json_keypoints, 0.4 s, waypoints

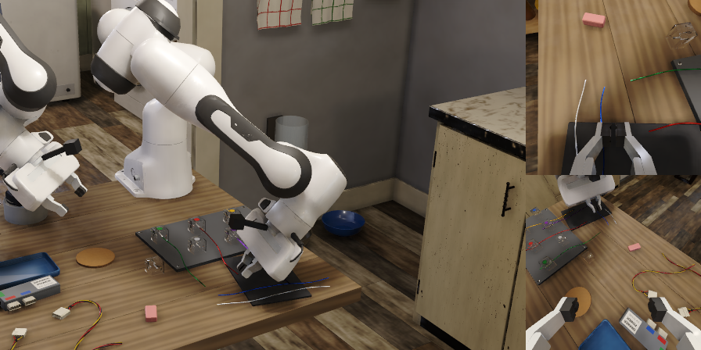R 345 -66 1072, 61 47 -64, 62 -79 1, 80. L 576 200 929, -24 -64 -73, -94 33 1, 5. Camera 1770 -832 1823, -68 61 -40, 65 76 4
{"right": {"points": [272.0, -121.8, 1149.2, 314.0, -26.2, 1071.8, 375.5, -105.0, 1072.4]}, "left": {"points": [604.5, 276.8, 1016.9, 564.6, 203.8, 929.5, 588.0, 195.5, 929.3]}}

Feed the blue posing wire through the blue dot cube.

{"left": {"points": [608.1, 269.4, 995.7, 576.4, 190.0, 910.4, 603.2, 184.0, 910.5]}}
